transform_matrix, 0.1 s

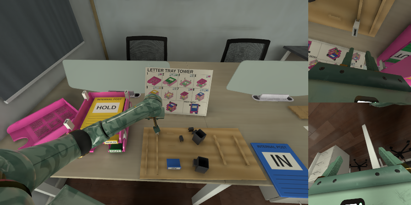R 169 -326 725, 41 0 -91, -2 100 -1, 110. L 541 183 868, 41 14 -90, -33 94 0, 36. Base. Head 20 44. Camera 134 28 1404, 68 25 -69, 34 -94 0
right matrix: -0.911 -0.015 0.413 0.169 -0.017 1.000 0.001 -0.326 -0.413 -0.006 -0.911 0.725; gripper: 0.110
left matrix: -0.849 -0.334 0.409 0.541 -0.302 0.942 0.143 0.183 -0.433 -0.002 -0.901 0.868; gripper: 0.036
base: 0.000 0.000 0.000
head: 0.349 0.767

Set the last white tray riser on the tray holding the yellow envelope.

left matrix: -0.851 -0.328 0.410 0.530 -0.297 0.945 0.140 0.158 -0.434 -0.003 -0.901 0.848
head: 0.347 0.769
